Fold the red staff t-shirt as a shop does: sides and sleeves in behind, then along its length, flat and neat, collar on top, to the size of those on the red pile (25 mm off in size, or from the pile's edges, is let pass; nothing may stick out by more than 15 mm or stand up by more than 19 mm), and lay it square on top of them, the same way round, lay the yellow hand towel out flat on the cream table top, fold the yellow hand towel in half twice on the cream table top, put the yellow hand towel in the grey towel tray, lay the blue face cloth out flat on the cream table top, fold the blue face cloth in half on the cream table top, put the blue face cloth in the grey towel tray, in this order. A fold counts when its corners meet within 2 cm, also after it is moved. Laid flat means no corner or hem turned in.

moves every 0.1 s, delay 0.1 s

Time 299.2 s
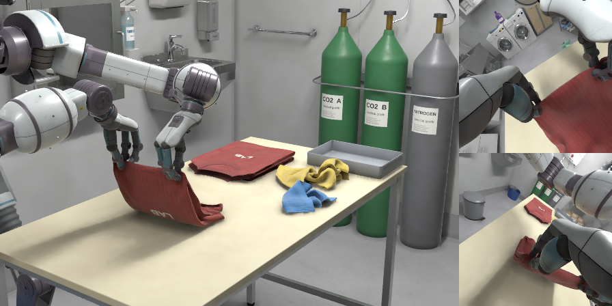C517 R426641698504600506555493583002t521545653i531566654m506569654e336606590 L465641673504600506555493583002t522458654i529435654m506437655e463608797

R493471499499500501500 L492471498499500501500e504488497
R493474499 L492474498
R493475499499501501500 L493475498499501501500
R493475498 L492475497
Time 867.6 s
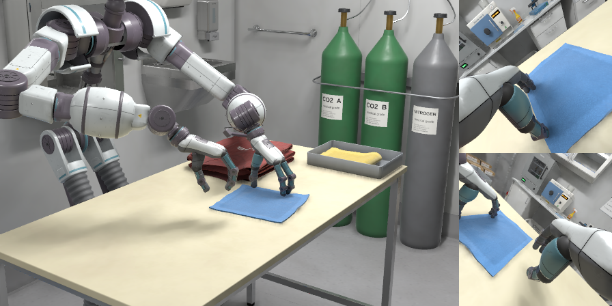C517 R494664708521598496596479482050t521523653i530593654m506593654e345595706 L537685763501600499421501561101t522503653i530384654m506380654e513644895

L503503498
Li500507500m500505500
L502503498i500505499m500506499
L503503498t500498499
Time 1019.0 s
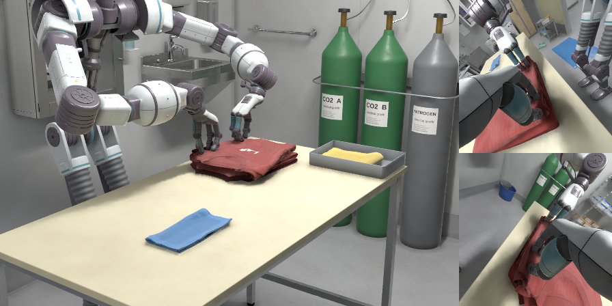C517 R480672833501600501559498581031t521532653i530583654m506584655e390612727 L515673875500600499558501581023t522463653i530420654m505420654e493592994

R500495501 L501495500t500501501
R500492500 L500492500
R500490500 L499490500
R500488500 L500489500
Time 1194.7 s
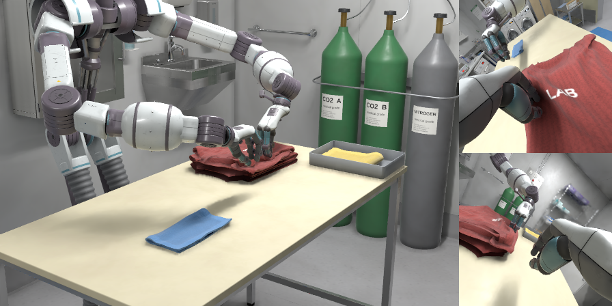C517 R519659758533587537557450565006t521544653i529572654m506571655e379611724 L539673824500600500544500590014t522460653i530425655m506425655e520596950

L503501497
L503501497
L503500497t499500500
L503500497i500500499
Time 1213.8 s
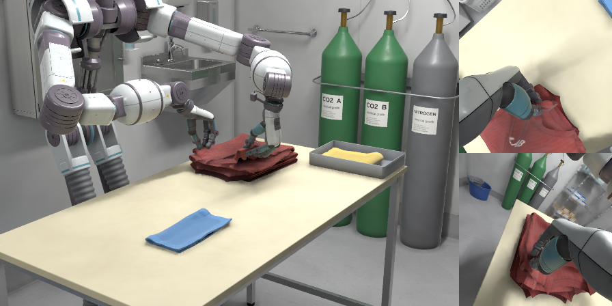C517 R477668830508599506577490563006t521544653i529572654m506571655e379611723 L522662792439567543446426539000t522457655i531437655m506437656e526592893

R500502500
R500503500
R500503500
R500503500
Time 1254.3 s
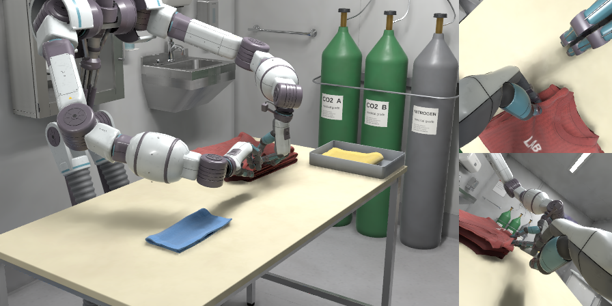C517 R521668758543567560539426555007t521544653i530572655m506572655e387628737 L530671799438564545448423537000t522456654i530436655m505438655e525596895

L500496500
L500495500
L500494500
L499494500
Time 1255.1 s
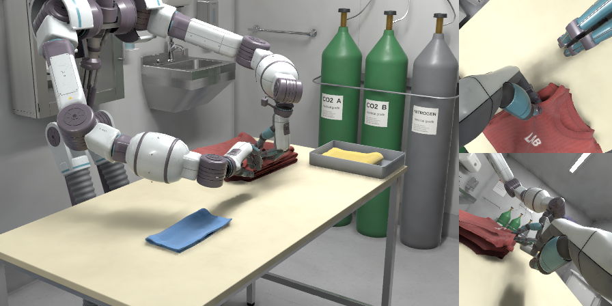C517 R521668758543567560539426555007t521544653i530572655m506572655e387628737 L530667799438564545448423538000t522455654i530436655m505438655e525594896

L500498500
hold
L500500500
hold
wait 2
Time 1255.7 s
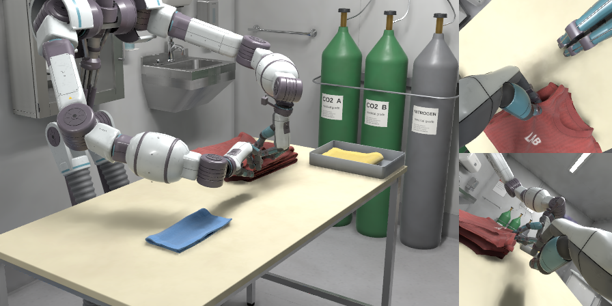C517 R521668758543567560539426555007t521544653i530572655m506572655e387628737 L530666799438564545448423538000t522455654i530436655m505438655e526594896

hold
L499502501
L499504501
L498505502
L497504502
L497504502
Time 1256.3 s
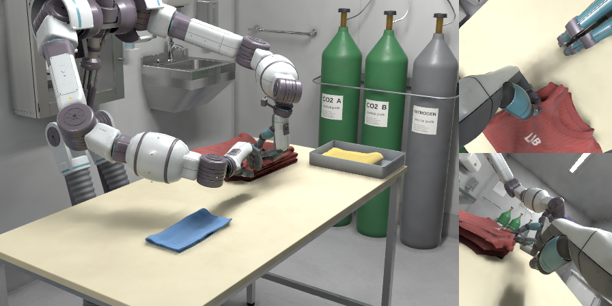C517 R521668758543567560539426555007t521544653i530572655m506572655e387628737 L529668800438564545448423538000t522455654i530436655m506438654e525594897

L497504501
L497504502
L497504502
L496504503
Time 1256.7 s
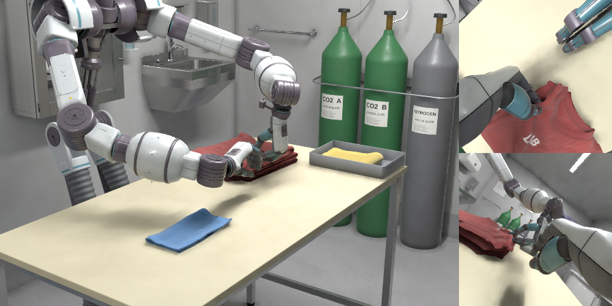C517 R521668758543567560539426555007t521544653i530572655m506572655e387628737 L528669801438564545448423538000t522455654i530436655m506439654e525595898

L496503503
L496502503
L496502502
hold
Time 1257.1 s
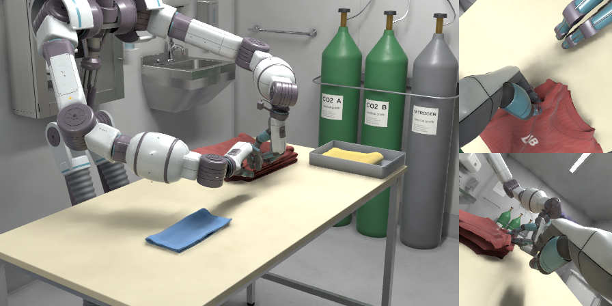C517 R521668758543567560539426555007t521544653i530572655m506572655e387628737 L526671802438564545448423538000t522455654i530436655m506439654e525596899

hold
hold
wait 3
L501498499500499500500
L503497498
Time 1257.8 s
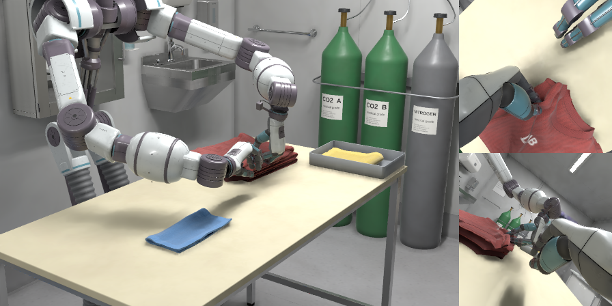C517 R521668758543567560539426555007t521544653i530572655m506572655e387628737 L526671802438564545448423538000t522455654i530436655m506439654e525596900

L504496497
L504497497e501494496
L505498497
L505498496500500499500
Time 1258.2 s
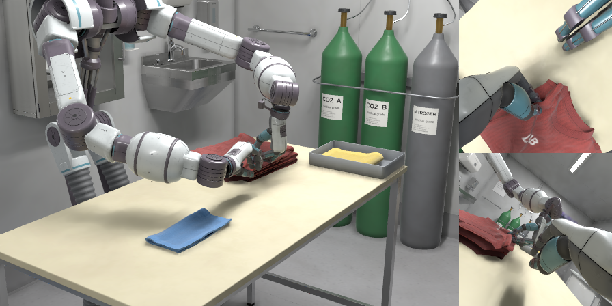C517 R521668758543567560539426555007t521544653i530572655m506572655e387628737 L527670801437564544448423537000t522455654i530436655m506439654e525595898

L504500496
L505500496
L505501497
L504502498
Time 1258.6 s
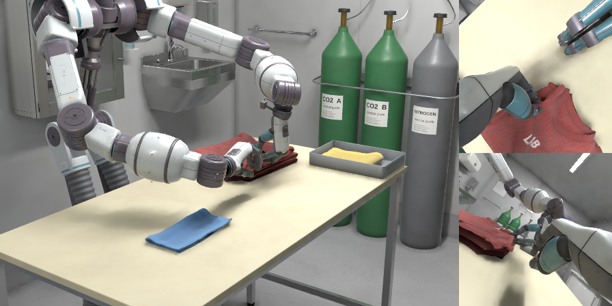C517 R521668758543567560539426555007t521544653i530572655m506572655e387628737 L529669800438564544447424537000t522455654i530436655m506439654e525594896

L503503498
L502502498
L501501499
hold
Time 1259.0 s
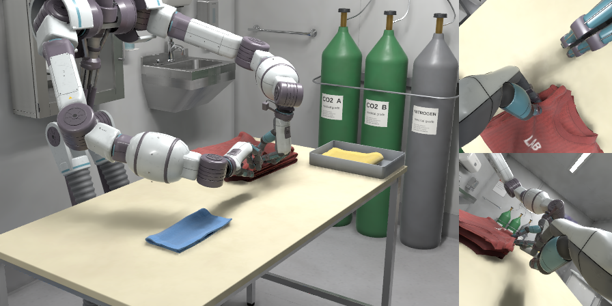C517 R521668758543567560539426555007t521544653i530572655m506572655e387628737 L531670799438564544447424537000t522455654i530436655m506439654e525595895

hold
hold
L498498502t501482494i499510496m501502498
L496495503t500494497i500496500m500493499
L497495503500501501500t500505499i500489500m500484501
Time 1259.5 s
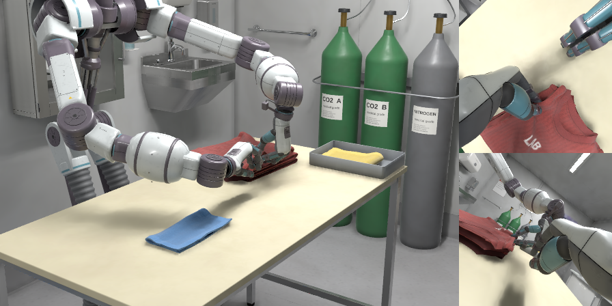C517 R521668758543567560539426555007t521544653i530572655m506572655e387628737 L530670799438565544447424537000t522455654i530435655m506438654e525595895

L499496501t500510500i500486500m500484501
L499498500500500500500t500512501i500486499m500488501
L499497500t500506500i500493499
L500497501m500499500
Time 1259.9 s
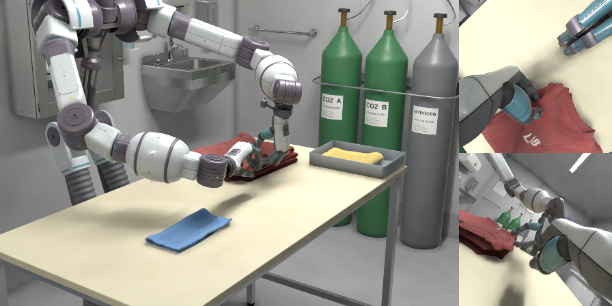C517 R521668758543567560539426555007t521544653i530572655m506572655e387628737 L529668800438564545448423538023t522464653i530420655m506420655e525594896

L500497500
L501498499
L503499498
L505500497
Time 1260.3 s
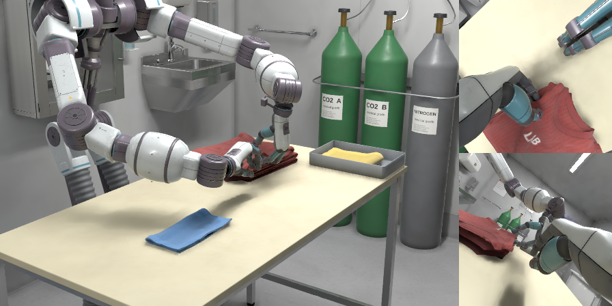C517 R521668758543567560539426555007t521544653i530572655m506572655e387628737 L530667800438564545448423538024t522464653i530419654m506420655e525594896

L506500495
L508500494
L509500493
L510500493
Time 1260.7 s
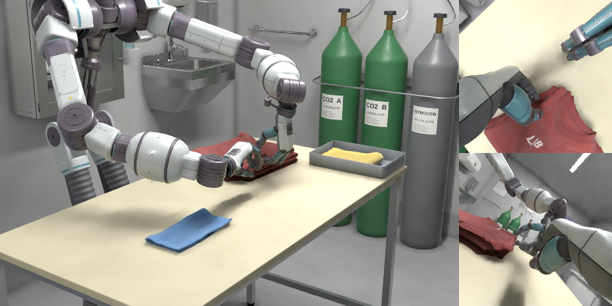C517 R521668758543567560539426555007t521544653i530572655m506572655e387628737 L533667797438564545448423538024t522464653i530419654m506420655e525594894

L510500493
L510500493
L509500493
L506500496
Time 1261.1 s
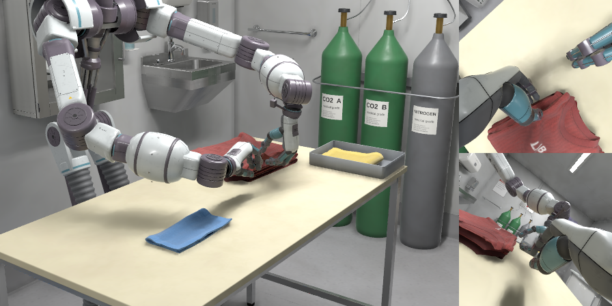C517 R521668758543567560539426555007t521544653i530572655m506572655e387628737 L538667794438564545448423538024t522464653i530419654m506420655e524593888

hold
hold
hold
L499496501499500499500t500504500i500496500m500496499
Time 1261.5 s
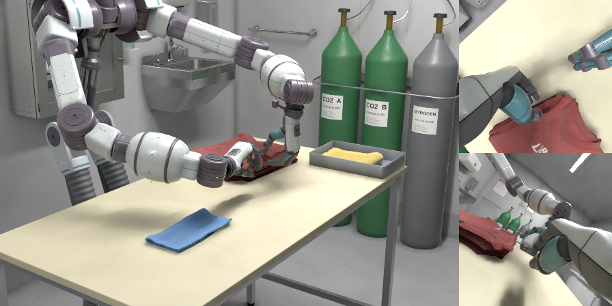C517 R521668758543567560539426555007t521544653i530572655m506572655e387628737 L538667794438564545448423538024t522464653i530419654m506420655e524593887

L498492502498500497500t500507500i500493500m500492499
L497487503497500495500t500509500i500491500m500491500e506491517
L496484505495500494500i500494500e508489522
L495483506494500493500
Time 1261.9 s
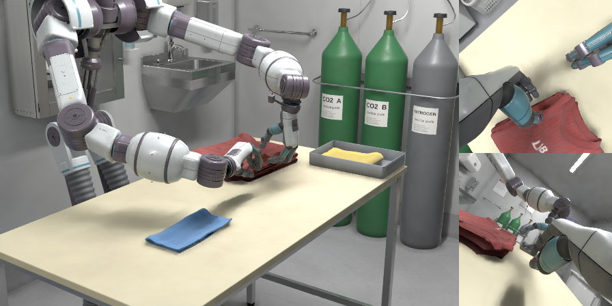C517 R521668758543567560539426555007t521544653i530572655m506572655e387628737 L537662795443571542443429541042t522473653i530410654m506411654e526590894

L494486507494499492500m500499500
L493490508493499491500
L491493510493500490500
L486495514492500489500
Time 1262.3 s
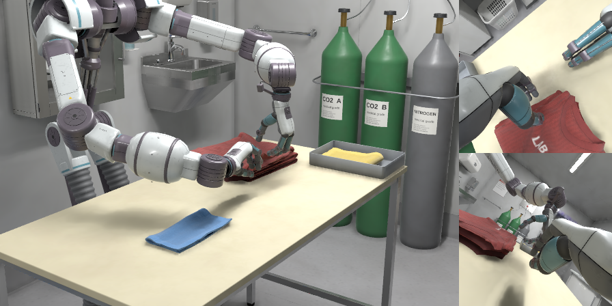C517 R521668758543567560539426555007t521544653i530572655m506572655e387628737 L535658798452580535434441547044t522474653i530410654m506410654e528588903

L483495516491500488500
L482496518491500488500
L481496518491500488500
L481497517492500489500e497498532
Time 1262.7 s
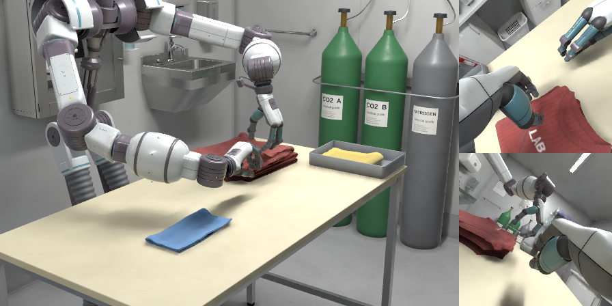C517 R521668758543567560539426555007t521544653i530572655m506572655e387628737 L529657804468592523425461553044t522474653i530410654m506410654e528588919

L482499515492500490500e497498528
L484502515493500491500
L484507516494500492500
L484509514493500491500
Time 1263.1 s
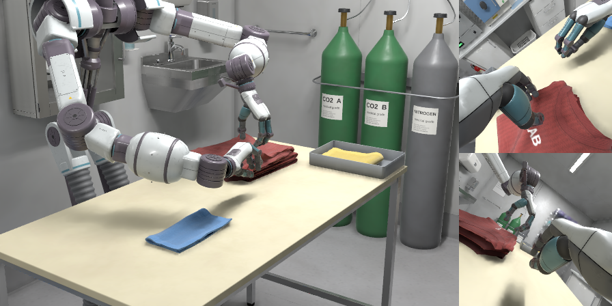C517 R521668758543567560539426555007t521544653i530572655m506572655e387628737 L521657810483598512420479557044t522474653i530410654m506410654e527588932

L484512514493500491500
L484514514495500492500
L486514512496500494500
L490511509496500496500
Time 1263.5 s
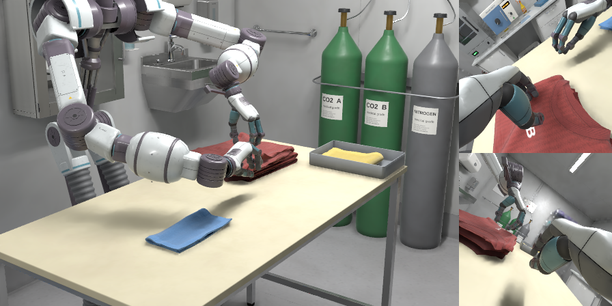C517 R521668758543567560539426555007t521544653i530572655m506572655e387628737 L515662816496600503419495558044t522474653i530410654m506410654e524592941

L494508506497500497500
L497504503
hold
hold
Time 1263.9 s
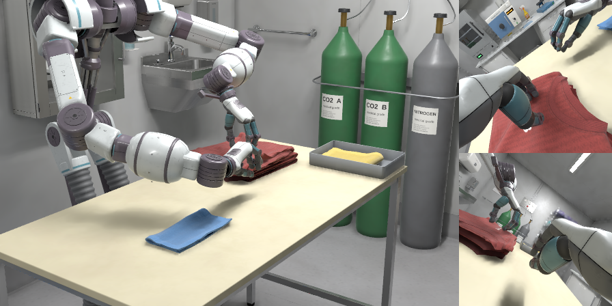C517 R521668758543567560539426555007t521544653i530572655m506572655e387628737 L513665818500600500419500558044t522474653i530410654m506410654e522595945

hold
L500502500
L500504500e501498498
L500505500501501500500
L501505500
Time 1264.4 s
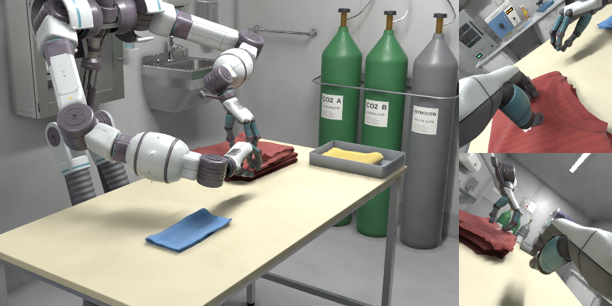C517 R521668758543567560539426555007t521544653i530572655m506572655e387628737 L513666818500600500419500558044t522474653i530410654m506410654e522595945

L501506500500500500500
L500506500
L500506501
L500506501
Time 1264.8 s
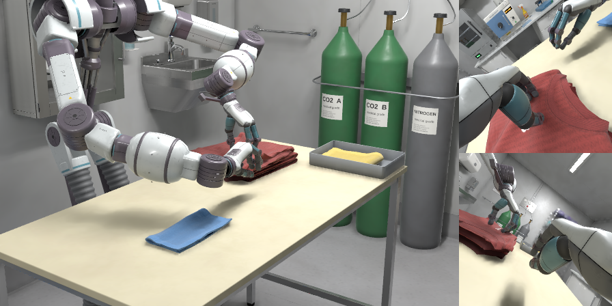C517 R521668758543567560539426555007t521544653i530572655m506572655e387628737 L513668818500600500419500559044t522474653i530410654m506410654e522595944

L500506500
L500506500
L500506500
L500505500
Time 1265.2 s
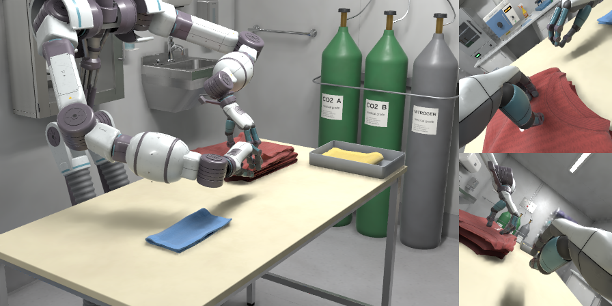C517 R521668758543567560539426555007t521544653i530572655m506572655e387628737 L513671818500600500419500559044t522474653i530410654m506410654e521596945

L501505500
L501504500
L500499500
hold
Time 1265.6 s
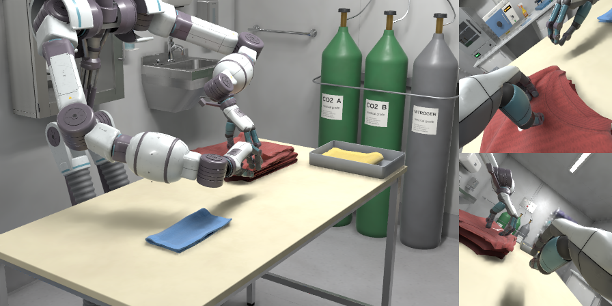C517 R521668758543567560539426555007t521544653i530572655m506572655e387628737 L514672818500600500419500559043t522474653i530410654m506410654e521597945

Lm500499500
Li499500501
hold
Lm500499501
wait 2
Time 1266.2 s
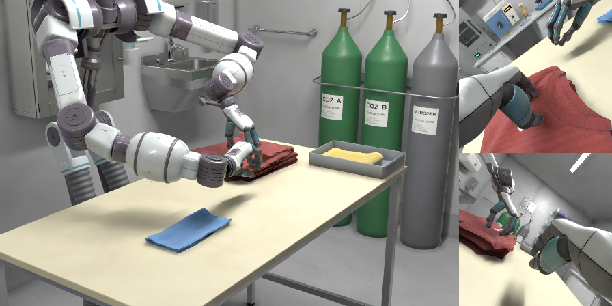C517 R521668758543567560539426555007t521544653i530572655m506572655e387628737 L513672818500600500419500559044t522474653i529410655m506409655e521597945

L499500501
L497500502500499500500i501500499
L497501503
L496501503
L496500503
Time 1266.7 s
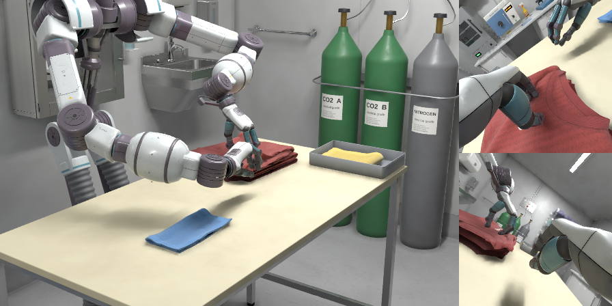C517 R521668758543567560539426555007t521544653i530572655m506572655e387628737 L513672819500600500418500558044t522474653i530410654m506409655e521597945

L495500503m500500499
L496500503m500501499
L496501503
L497500502
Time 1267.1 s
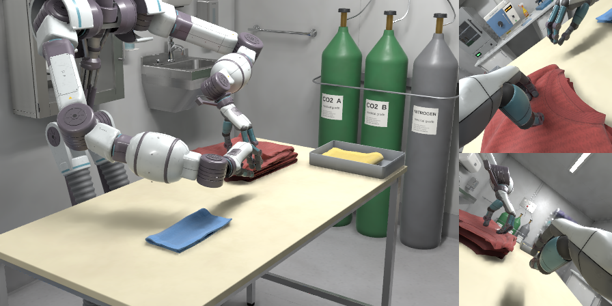C517 R521668758543567560539426555007t521544653i530572655m506572655e387628737 L511672820500600500418500558044t522474653i530410654m506409654e520598946

L498500501
hold
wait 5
L500496501
L501490501
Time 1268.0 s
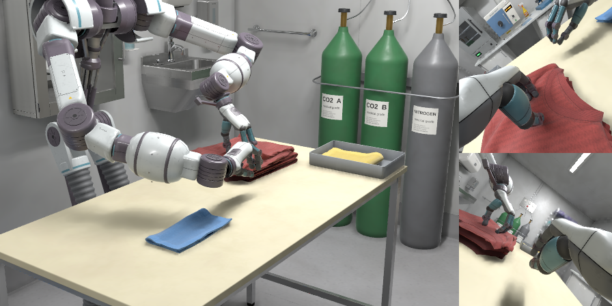C517 R521668758543567560539426555007t521544653i530572655m506572655e387628737 L510672821500600500418500558044t522474653i530410654m506410654e520598946

L502484501500501500500
L503482501
L504483502e503489503
L505485502e503489504
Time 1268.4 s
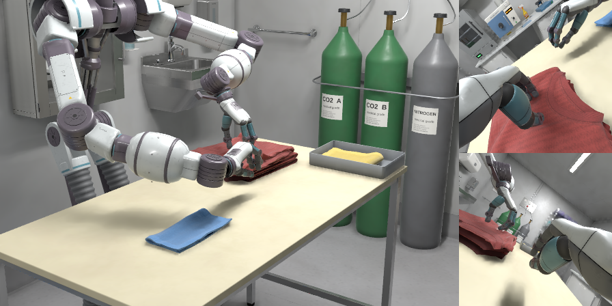C517 R521668758543567560539426555007t521544653i530572655m506572655e387628737 L511665821500600500419500559044t522474653i530410654m506410654e521594948

L508490504e501491507
L512494507e499492511
L519497512e497490516
L525497515e496488520
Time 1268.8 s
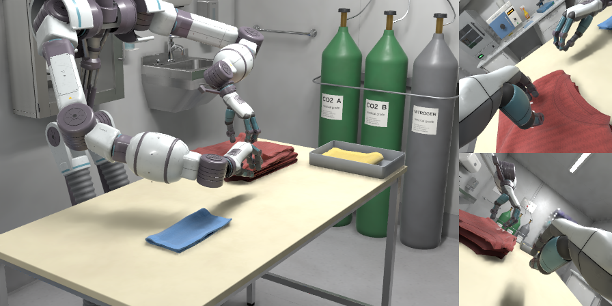C517 R521668758543567560539426555007t521544653i530572655m506572655e387628737 L514661823500600500419500559044t522474653i530410654m506410654e521591950

L529498517e495488522
L530499518e495488522
L528499517
L526499516
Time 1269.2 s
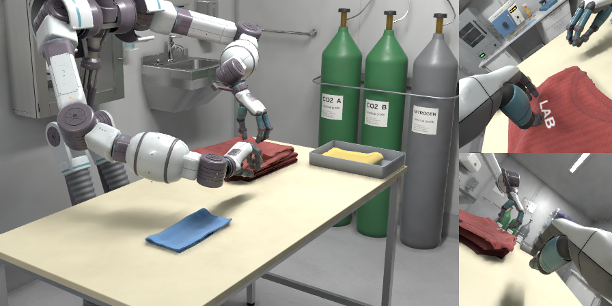C517 R521668758543567560539426555007t521544653i530572655m506572655e387628737 L526660830500600500419500559044t522474653i530410654m506410654e519586959

L523501515
L521504514
L520508513
L520511514
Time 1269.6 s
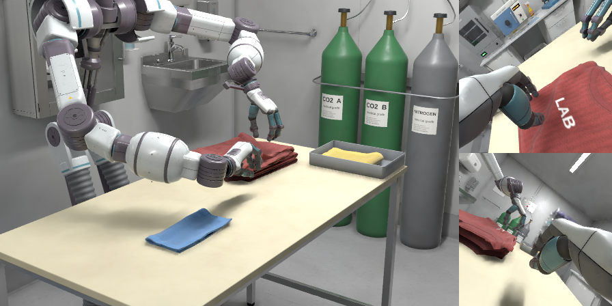C517 R521668758543567560539426555007t521544653i530572655m506572655e387628737 L536661837500600500419500559044t522474653i530410654m506410654e517583966

L518513513
L515512511e497497507
L512509508e498497504
L508505505e499498503
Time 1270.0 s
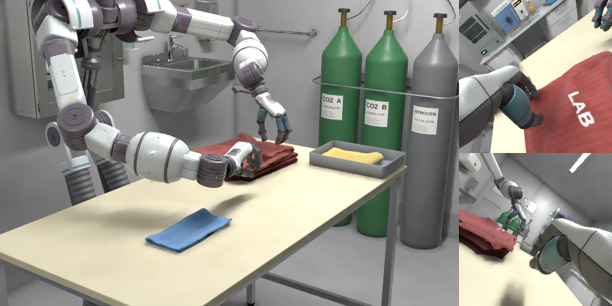C517 R521668758543567560539426555007t521544653i530572655m506572655e387628737 L544666842500600500419500559044t522474653i530410654m506410654e515582970

L503504502
hold
hold
hold
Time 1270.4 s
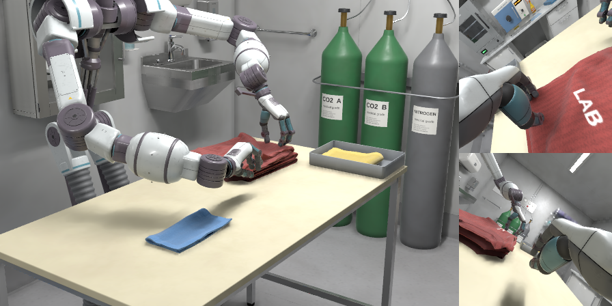C517 R521668758543567560539426555007t521544653i530572655m506572655e387628737 L546668844500600500419500559044t522474653i530410654m506410654e515582971

hold
L500501501
L500503500
L500504500
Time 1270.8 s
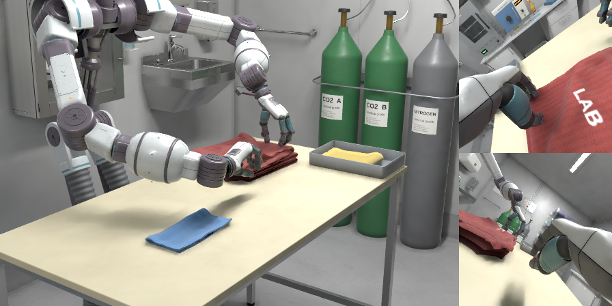C517 R521668758543567560539426555007t521544653i530572655m506572655e387628737 L546668844500600500419500559044t522474653i530410654m506410654e515582971

L500505500
L500505501
L500506501
L500506500
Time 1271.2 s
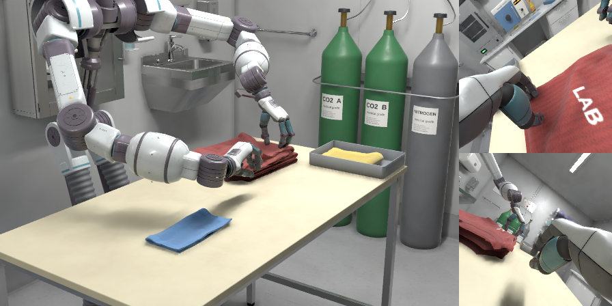C517 R521668758543567560539426555007t521544653i530572655m506572655e387628737 L546670844500600500419500559044t522474653i530410654m506410654e514583970

L500505500
L501505500
L501506501
L500506501
